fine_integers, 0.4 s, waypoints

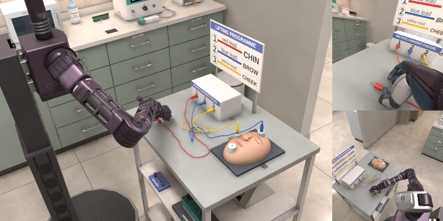R 428 -115 23, -3 44 -90, 100 7 0, 12, tips 14 22 90, 14 57 92, 6 37 63, -8 34 55, -18 33 50. Base. Camera -94 -1254 938, 36 74 -57, 87 -48 -8
42849,-11510,2306,-18980,-20299,-4413,1189,1446,2232,9047,1424,5668,9169,554,3694,6253,-801,3382,5541,-1781,3309,5007,0,0,0

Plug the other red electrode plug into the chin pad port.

42536,-9915,-467,-18962,-20327,-4301,777,1446,2632,9047,1524,5168,9169,554,3699,6267,-807,3402,5481,-1756,3268,4970,41,-5,4
